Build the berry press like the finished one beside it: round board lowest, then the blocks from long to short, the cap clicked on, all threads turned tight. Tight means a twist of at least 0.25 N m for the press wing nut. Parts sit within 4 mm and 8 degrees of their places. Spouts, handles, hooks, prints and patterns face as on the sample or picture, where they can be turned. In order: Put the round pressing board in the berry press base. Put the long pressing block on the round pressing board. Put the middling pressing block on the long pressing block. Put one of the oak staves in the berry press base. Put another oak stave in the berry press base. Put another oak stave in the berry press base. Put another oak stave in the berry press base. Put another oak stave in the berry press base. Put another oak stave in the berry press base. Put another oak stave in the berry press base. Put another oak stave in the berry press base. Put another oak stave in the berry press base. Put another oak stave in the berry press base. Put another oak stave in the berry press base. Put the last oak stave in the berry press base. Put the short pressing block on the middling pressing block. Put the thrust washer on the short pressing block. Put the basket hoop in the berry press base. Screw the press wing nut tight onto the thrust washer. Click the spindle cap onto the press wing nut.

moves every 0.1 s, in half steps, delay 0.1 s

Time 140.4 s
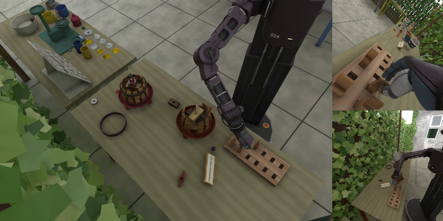C557 R575744360500600500572500430017t513524604i520554606m506554605r492534555l482533550e530661420

hold
hold
R503510500t500505500i500494500m500495500
R503520500
Rt500505500i500493500m500495500
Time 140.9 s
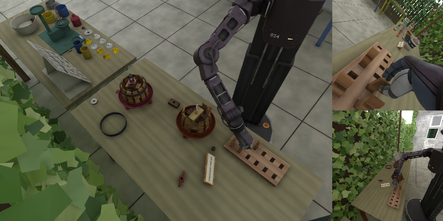C557 R575745360500600500572500430016t513525604i520553606m506554605r492534555l482533550e531661421

Rt500504500i500493500m500494500
Rt500504500i500493500m500495500
R502500501t500499500i500499499
Rt501507498i499496498m499498499
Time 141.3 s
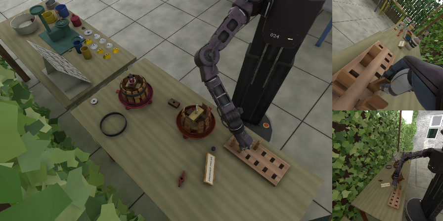C557 R575747360500600500572500430006t513528605i521546607m506547606r492534555l482533550e531663421

Rt501514495i498495497m499496497r500500498l500500498
Rt502519493i498494497m499495497
R503490500i499494497r500500497l501500498
R503474500i499494497l501501498
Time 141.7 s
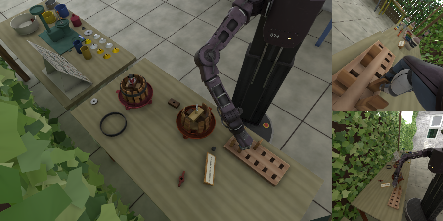C557 R575747360500600500572500430004t512529605i520544606m505546605r492534554l482533548e531664421

R500454497t502516494i499494497r500500498
R495436494500504503500i498494497r500500498l500500498
R474424488502514504500e481426495
R440424479502530507500t503516494i498495497r500500498l500500498e476424504
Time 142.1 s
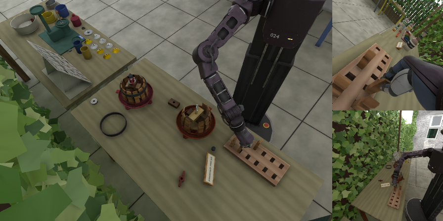C557 R574739359500600500571500430004t511529604i520543606m505546605r492534552l482534546e529657420

R410436479503546510500e470442520
R393454488503554510500t504516494i499495497r500500498l500501498e467458530
R383466501504558511500
R382476515506558512500
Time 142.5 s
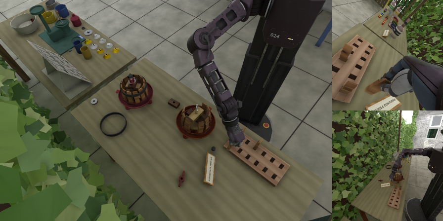C557 R557726355494600502549505413004t511529604i519543606m505546605r492534549l482534544e523644423

R386484530506558512500i499495497r500501499l500501499
R387490544507558511500
R399500561508558509500e467496556
R417510578511556509500e471498554
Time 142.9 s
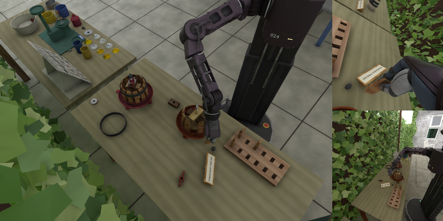C557 R533723361489599510510511401004t511529604i520543606m505546605r492535548l482535543e516641433

R444518576508544506500i498495497m500494497r500501499e475504552
R473522560505528504500
R495520539503514502500
R504512518
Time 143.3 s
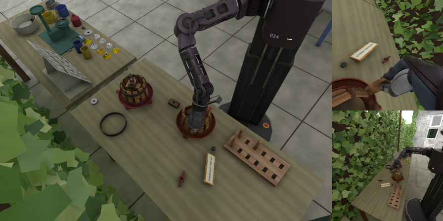C557 R520726375490598518479516404004t511529604i519543606m506546605r492535547l482535543e511642443

R505506504
hold
hold
hold
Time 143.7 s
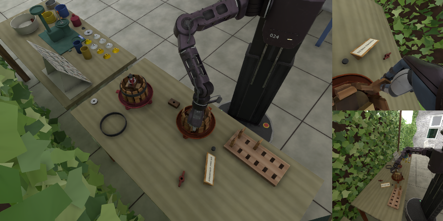C557 R520728377490598519476516404004t511529604i519543606m506546605r492536547l482535543e510643444

R503502502499506502500
R504506505496518505500
R505508506494528505500
R505508504495522504500
R503510502t505517494i499495497r499501500
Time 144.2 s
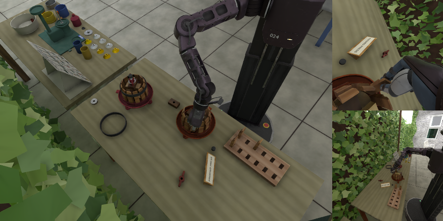C557 R520729378490598518466514407004t511529604i519543606m506546605r492536547l482535543e511645444

R504508498
R506506495
R508504493
R506504495
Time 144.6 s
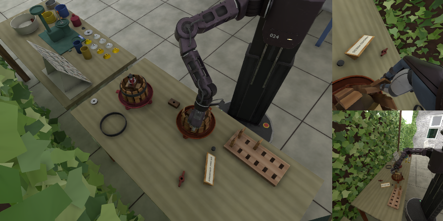C557 R520731377490598518462513408004t512529604i519543606m506546605r491536547l482535543e511647443

R503502500496500499500
R501502506491502498500
R499504512488502496500
R497504513489502494500
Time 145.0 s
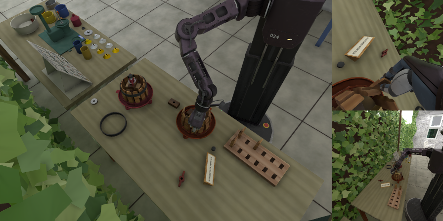C557 R521732377491598515461510408004t512529604i519543606m506546605r491536547l482535543e511648444

R497504513489500494500
R497504513490500497500
R497504513490500497500
R497504510489500494500
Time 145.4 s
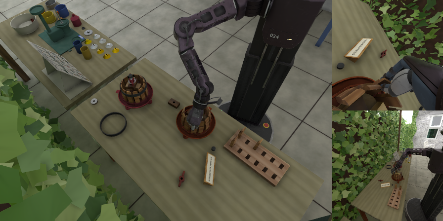C557 R520733379494600508461505408004t512529604i519544606m506546605r491536547l482535543e509650449

R497506510489500494500
R497506510491502495500
R497506510491502495500
R499504507
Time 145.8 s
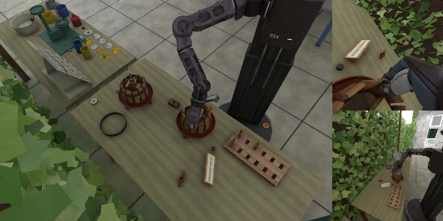C557 R519734381498600501461500408004t512529604i519544606m506546605r491536547l482535543e508652454

hold
hold
R503500500t504514495i499496498m499495497
Rt502506498i500498499m500498499
R502500501t500499500i500501500m500501500
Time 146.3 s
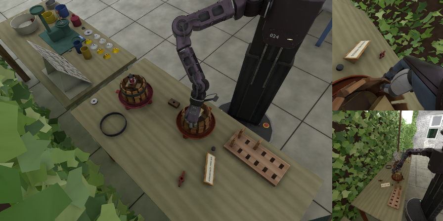C557 R519735382499600498460498408004t512529604i519544606m506546605r491536547l482535543e508653456

R502498501t500498500i500503501m500503500
R502488501t500496500i500507501m500505500e498486499
R503474500t501494500i500514500m500507500r500498502l500498502
R504448498500498500500t501496500r500499502l500499502
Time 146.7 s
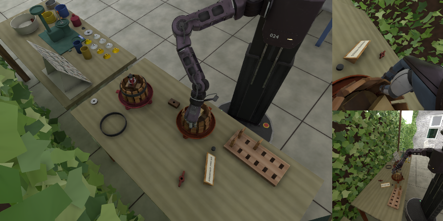C557 R518735382499600498460498408009t512525605i519545607m506549605r491536547l482535543e508652456

R511430493500492500500t501501500r500498505l501498505
R540430475500470500500i500501499r500500504l501499503
R576446458500444500500r500500503l500500502
R599476450502428501500i501497499r500500502l500500501e515466435
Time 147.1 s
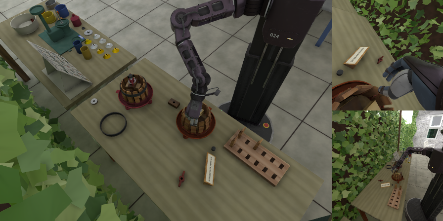C557 R521723380500600498468498405019t513523605i519557606m506554605r491534552l482533547e506645457

R610502453502422501500l500500501e523474422
R611524462503420500500r500500502l500500501e530492419
R611532467503420500500l500500501e538500415
R600536476501430498500l501500501e541506421
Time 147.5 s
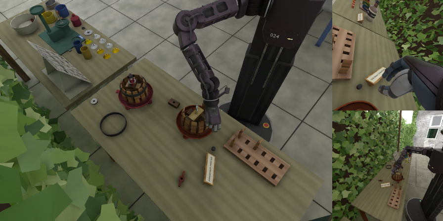C557 R542722371500600499521500402017t513525605i520554605m506554605r491534554l482533548e511640443

R587538486500440500500e545502426
R576540490499448502500r500499501l501500501e538520444
R565556495499458502500e528562471
R554574502500468500500
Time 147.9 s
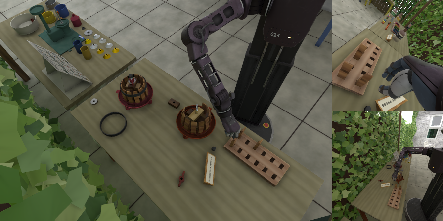C557 R560730367500600500561500420017t513524605i520554605m506554605r491534555l482533549e520642428

R534572506500482500500
R515556504
R506532502
R502512501500500500500
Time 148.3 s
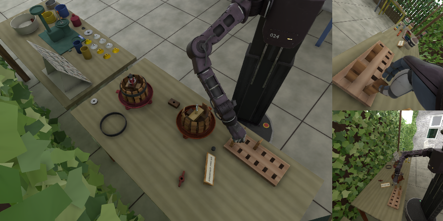C557 R567743367500600500572500430017t513524605i520554605m506554605r491534556l482533550e524657426

hold
hold
hold
R503508500t500505500i500496500m500496500
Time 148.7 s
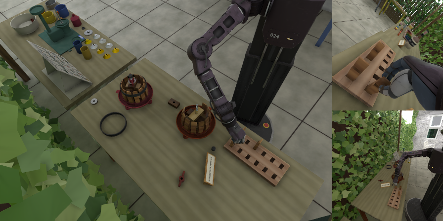C557 R567745367500600500572500430017t513524605i520554605m506554605r491534556l482533550e524659426

R503516500
R503514500t500505500i500496500m500495500
Rt500505500i500496500m500495500
Rt500505500i500496500m500495500
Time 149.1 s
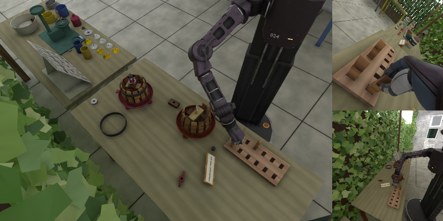C557 R567747367500600500572500430008t513529605i520550605m506550605r491534556l482533550e525661427

Rt499500500i500495500m500499500
Rt500505498i499499499m499498499
Rt501511496i498497499m499496498r500500498l500500499
Rt502517494i498496498m499494497l500500498
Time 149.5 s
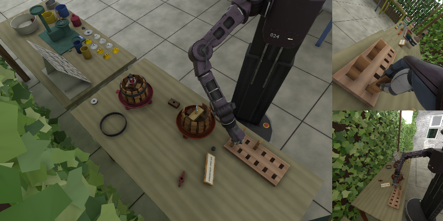C557 R567747367500600500572500430006t513530605i520547605m505548605r491534556l482533550e525661427

R502490501i499494497m500493496r500500497
R502472501i499492497l501500498
R500446500r500500498l501500498
R497424500m499493497r500500498e479434501
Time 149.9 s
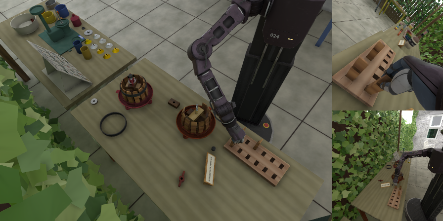C557 R567744367500600500572500430004t513532604i520548605m506548605r491534553l482533547e524659427

R485406506498500499500r500500498l500500498e469428517
R466392514496500499500e457428543
R446386527494500498500r500500498l500500498e448438571
R435390538493500499500
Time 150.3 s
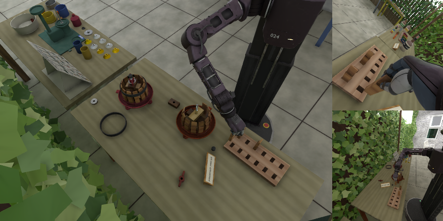C557 R562724368500600498572498430004t513532604i520548605m505548605r492533551l482533545e518645430

R429396546491500498500
R425404551491498498500r500501498l500501499
R423410557492498497500
R420416564494500498500
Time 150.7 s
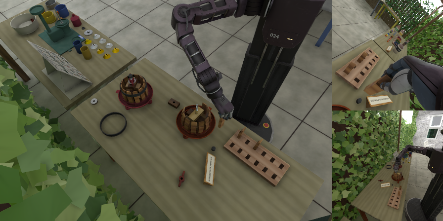C557 R547704377502600491572493431004t513532604i520548605m505548605r492534548l482534544e508637450

R415422571491500498500e487486619
R413432577491500498500
R411448583490500497500
R410472590490500497500
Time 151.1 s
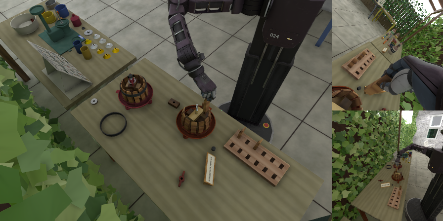C557 R529689391503599485571487431004t513532604i520548605m505548605r492534548l482534543e504635474

R415508591491500498500
R428550583491502498500
R447588568493502499500
R468612548494500501500
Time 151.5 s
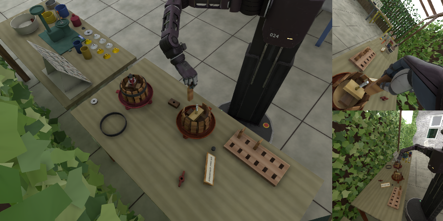C557 R513693409505597477571481432004t513532604i520548605m505548605r492534548l482534543e507638493

R484624531497500500500
R491628518497500500500
R495614509497500500500t500514495r500501499l500501499
R499586504
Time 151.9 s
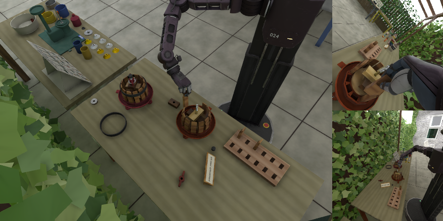C557 R509718415506597475570478432004t513532604i520548605m505548605r492534548l482534543e507643492

R502554501
R504526501
R504510501
R503502500
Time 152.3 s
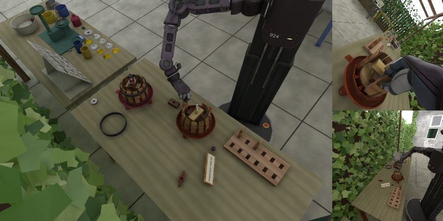C557 R509728415506597474571478433004t512531604i520548605m505548605r492535547l482535543e506647487

hold
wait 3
R504500498
R506504495
R508506493502502501500
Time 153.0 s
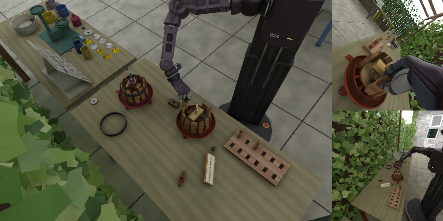C557 R509728415505597474571478433004t512531604i520548605m505548605r492535547l482535543e506648487

R505508494
R504508495502500501500e501512496
R503508500e501512498
R502506507e502508507
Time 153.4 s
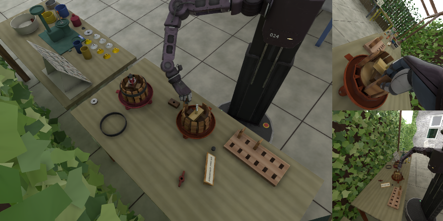C557 R510730414505597475570479432004t512531604i520548605m505548605r492535547l482535543e506649486

R504504508e503506510
R505504509
R505504504502500501500
R504504495507500501500
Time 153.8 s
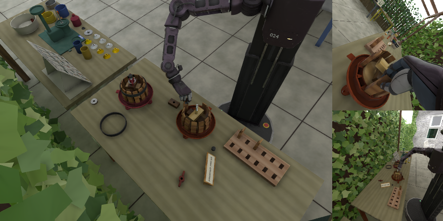C557 R510731415505597475570479432004t512531604i520548605m505548605r492535547l482535543e506650487

R503504490512498501500
R503504487513498503500e499508484
R503504487513500503500
R504506488512500501500
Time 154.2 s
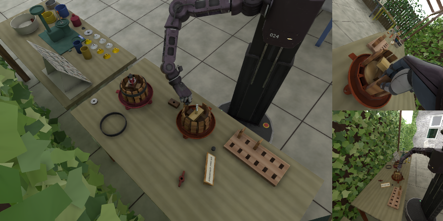C557 R510732414504598482571484431004t512531604i520548605m505548605r492535547l482535543e506651484

R504504485512500501500
R503504487512500501500
R503504487512500501500
R501506488510498500500
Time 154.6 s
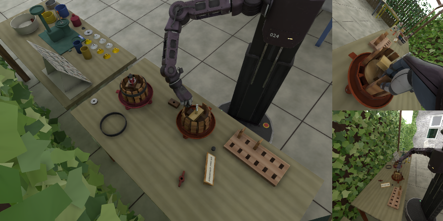C557 R510734412503599490571491430004t512531604i520548605m505548605r492535547l482535543e506652480

R503506490510498500500
R503504492507500501500
R504500495
R503498500502500501500
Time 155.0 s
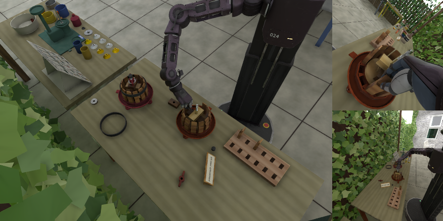C557 R510735410503600497572496430004t512531604i520548605m505548605r492535547l482535543e506652476

R502498501
hold
hold
R503500500t502513495r500501500
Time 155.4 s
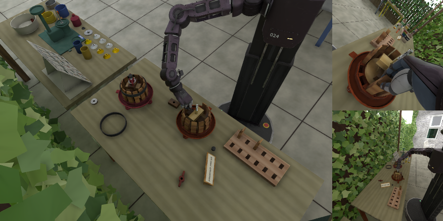C557 R510735410502600497572496430004t512531604i520548605m505548605r492535547l482535543e506652476

Rt501506498i499497499m500497499
R503500500t500499500i500501500m500501500r500499500
Rt500498500i500503500m500503500r500499500
R503490500t500496500i500505500m500505500
R503478500t500494500i500506500m500505500r500500502l500499501
R503456500t500495500i500503500r500499503l501498505
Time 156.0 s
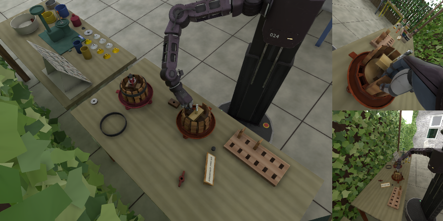C557 R510734410502600497572496430011t512528605i520551605m505552605r492535547l482535543e506652476

R504434501t500498500r500499506l500499503
R514410501l501498503
R530396500l501499502
R560402491r500500502l501499502
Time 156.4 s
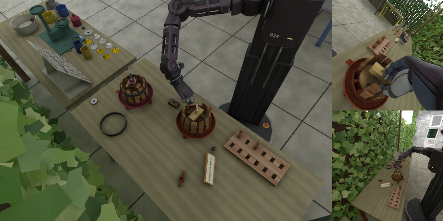C557 R512720410502600497572496430017t512525605i520554605m505554605r492534553l482533547e505647481

R589428483502500501500r500500502
R610466472l500500501e497490485
R619498461l500500501e494496452
R620522453503500500500l500500501
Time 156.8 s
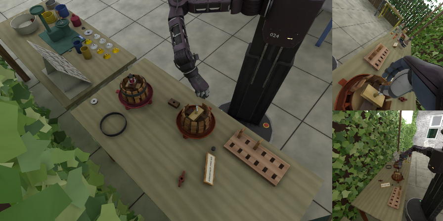C557 R530708406501600498572498430016t512525605i520554605m505554605r492533555l483532548e505642484

R615536453l500500501
R611546452
R608550449500500500500
R604556444
